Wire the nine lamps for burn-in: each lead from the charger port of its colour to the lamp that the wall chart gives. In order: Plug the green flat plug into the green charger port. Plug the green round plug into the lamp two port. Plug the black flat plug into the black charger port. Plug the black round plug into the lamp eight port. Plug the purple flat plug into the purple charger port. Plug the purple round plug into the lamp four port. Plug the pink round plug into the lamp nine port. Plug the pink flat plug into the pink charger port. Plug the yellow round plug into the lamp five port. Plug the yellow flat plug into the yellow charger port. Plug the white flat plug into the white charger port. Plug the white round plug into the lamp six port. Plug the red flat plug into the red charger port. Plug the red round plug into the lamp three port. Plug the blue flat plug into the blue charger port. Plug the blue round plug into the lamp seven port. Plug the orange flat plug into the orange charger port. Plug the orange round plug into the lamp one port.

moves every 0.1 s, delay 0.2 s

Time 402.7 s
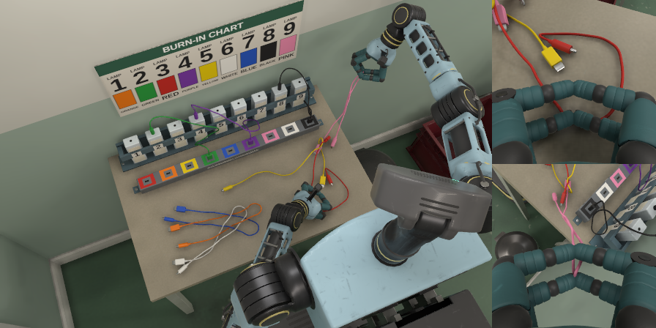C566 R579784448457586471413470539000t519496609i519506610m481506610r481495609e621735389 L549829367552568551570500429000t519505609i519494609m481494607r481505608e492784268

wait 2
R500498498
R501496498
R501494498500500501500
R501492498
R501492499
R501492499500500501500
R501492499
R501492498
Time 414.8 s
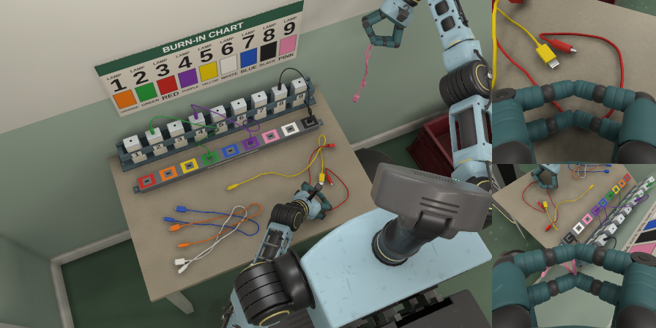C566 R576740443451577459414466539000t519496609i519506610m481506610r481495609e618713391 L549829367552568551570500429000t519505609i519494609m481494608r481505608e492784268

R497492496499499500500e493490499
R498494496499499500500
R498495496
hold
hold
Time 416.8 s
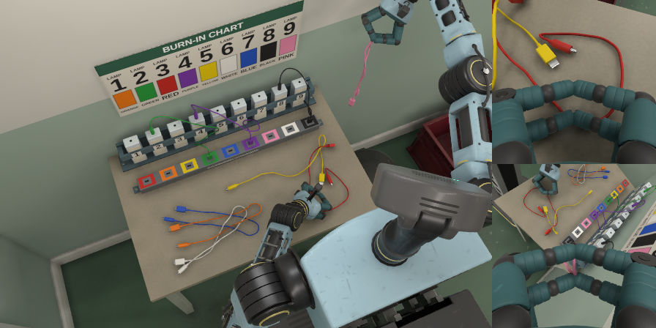C566 R575736442451576457414466538000t519496609i519506610m481506610r481495609e616708391 L549829367552568551570500429000t519505609i519494609m481494608r481505608e493784268

hold
hold
hold
hold
hold
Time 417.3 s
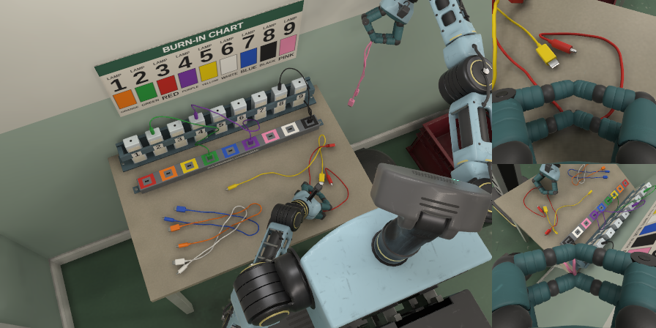C566 R575736442451576457414466538000t519496609i519506610m481506610r481495609e616708391 L549829367552568551570500429000t519505609i519494609m481494608r481505608e493784268

hold
hold
hold
hold
hold
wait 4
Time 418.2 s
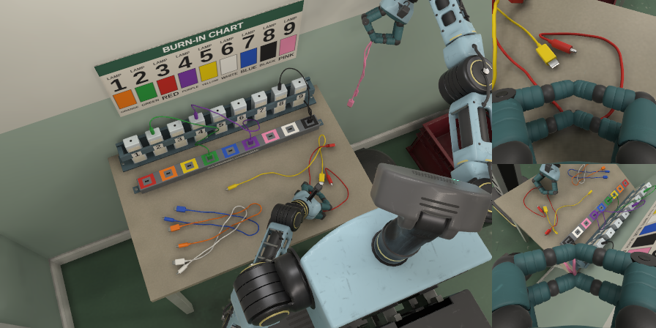C566 R575736442451576457414466538000t519496609i519506610m481506610r481495609e616708391 L549829367552568551570500429000t519505609i519494609m481494608r481505608e493784268

hold
hold
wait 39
R499498493 L497493498501497499500t500497497i500506495m500506496r500495496
R499497486501500498500 L492484497502494498500t500504499i500499498m500499499r500502499
R498496477502499497500 L478472495505489496500t500511500i500490500m500490501r500511501
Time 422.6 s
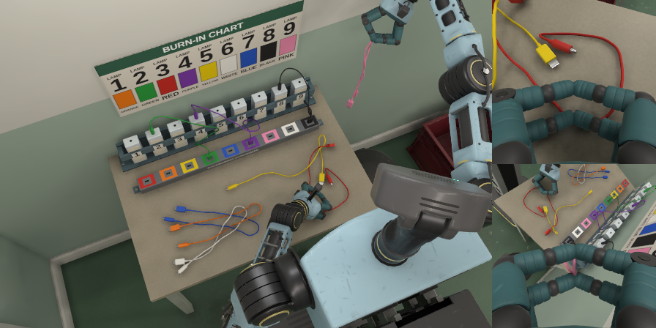C566 R575736442451576457414466538000t519496609i519506610m481506610r481495609e616708391 L549829367552568552570500429000t519505609i519494609m481494608r481505608e493784268

R498495469502499496500 L463465492508484494500t500513501i500487501m500487502r500513502
R496494462503498495500 L447464489510480493500t500510501r500511501
R495494456503498494500 L436466487511477493500
R493494451503498493500e534501488 L429470485511476494500
R492494447503497492500 L426473485512476495500m500499500r500501500
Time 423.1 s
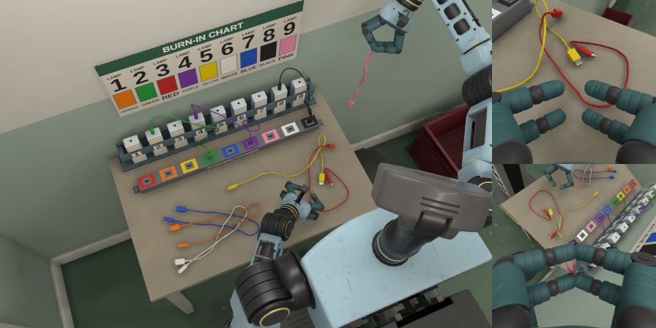C566 R574735432456580459412470536000t519496609i519506610m481506610r481495609e630712389 L537818365545561566583500443020t519518609i519482609m481482609r481517609e491781257

R490494444503497491500 L425476484513477496500
R487494441504496491500 L424477484513477496500
R483495439504496490500 L423479483513476497500
R479496438504496490500 L423480483513476498500
R475497437504496490500 L423480483514476499500
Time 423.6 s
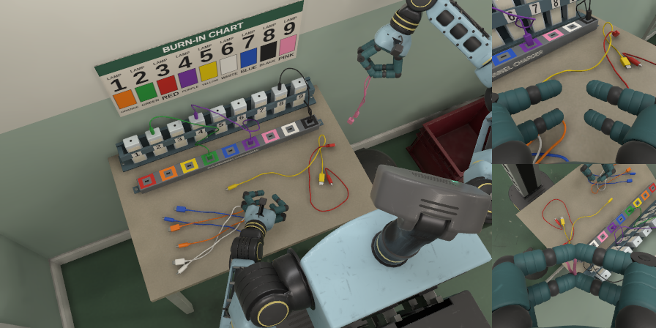C566 R570733411468587463407479531000t519496609i519506610m481506610r481495609e642712385 L506807360524546586596500473022t519519609i519481609m481481610r481519609e485771239

R471499438504496490500e485489506 L424480483514476500500
R466501439504496490500e476487509 L424480483514475500500
R463504440504496490500 L424480482514475501500
R461508441504497491500 L424480482514476502500
R460510443504497492500 L425479482513477503500
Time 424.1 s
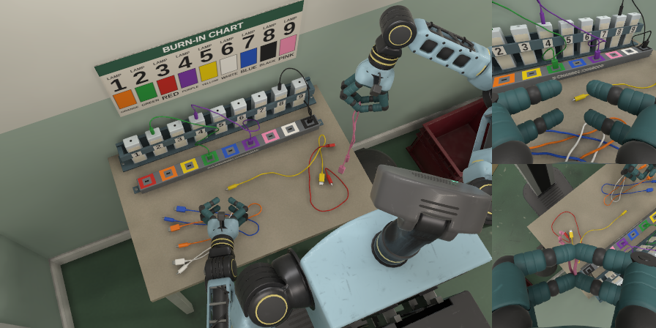C566 R559733386483593468404491525000t519496609i519506610m481506610r481495609e640708385 L475798353495529596600500505022t519519609i519481609m481481610r481519609e485762228

R461512446504498494500 L431480484512479503500
R462515449505498495500 L440482486510482503500
R464517453505498496500e454490504 L455486489507486502500
R467519456505499498500 L469489492505490502500
R470519460504500499500 L482493495
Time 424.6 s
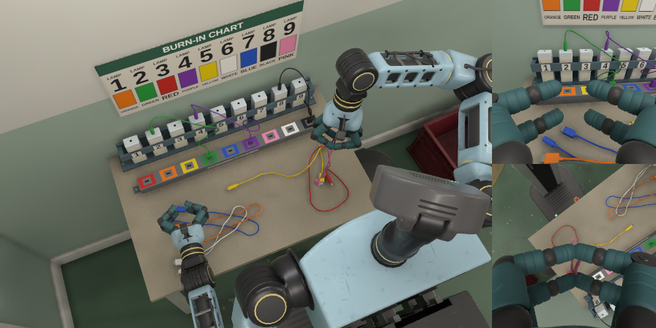C566 R544738364494596474402500522000t519496609i519506610m481506610r481495609e622704390 L446790347468512594595500532022t519519609i519481609m481481610r481519609e489761227

R474519463504500500500
R477518468504500500500
R480516472
R484513478503500501500
R488510483
